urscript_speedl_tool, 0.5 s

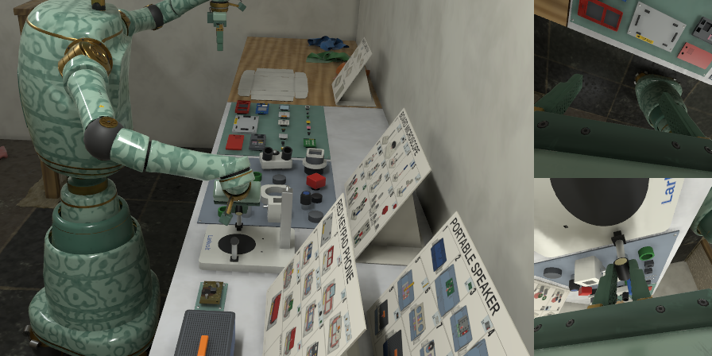R -49 739 1314, 3 78 62, -100 0 4, 19. L -160 532 2192, 0 100 0, 10 0 -100, 110. Base. Camera 826, 1 44 90, 100 -3 0

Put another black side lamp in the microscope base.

speedl(in_tool([0.000, 0.002, 0.000, 0.00, 0.00, 0.00]), a=5) # right
rq_move(254) # right
speedl(in_tool([0.000, 0.000, 0.000, 0.00, 0.00, 0.00]), a=5) # left
rq_move(0) # left
set_base([0.000, 0.000, 0.000])
